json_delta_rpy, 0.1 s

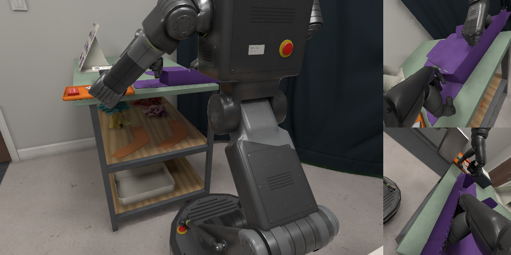R 481 -49 832, 1 0 -100, -2 100 0, 73, tips 15 -13 122, 15 106 123, 6 44 74, -10 40 66, -21 39 59. L 467 166 873, 7 -8 -99, -89 46 -9, 21, tips 16 -21 106, 17 -71 107, 6 -43 74, -10 -40 66, -21 -39 60. Base. Camera -611 444 1148, 83 -35 -44, -38 -93 2

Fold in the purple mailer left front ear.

{"right": {"grip": 0.60}, "left": {"position": {"x": -2.0, "y": -11.6, "z": 1.1}, "rotation": {"roll": -1.2, "pitch": 1.3, "yaw": 0.8}, "index": {"index_x": 0.3, "index_y": -1.0, "index_z": 0.9}}}
